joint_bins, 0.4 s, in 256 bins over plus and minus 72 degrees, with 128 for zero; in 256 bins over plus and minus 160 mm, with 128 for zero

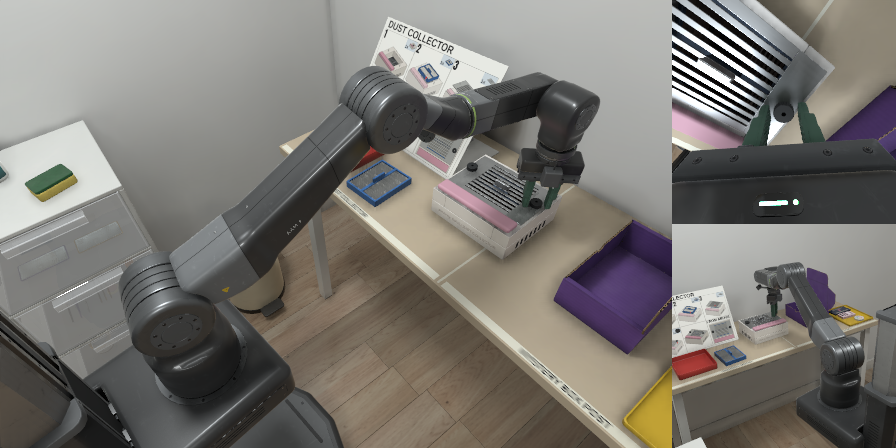R joints 13 71 26 0 83 -49, 769 -231 96, 0 0 -100, 58 -81 0, 33. Torso joints 425. Camera 25 -478 765, 43 55 -72, 73 -68 -7

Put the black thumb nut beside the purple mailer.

128 128 128 128 128 218 78 128
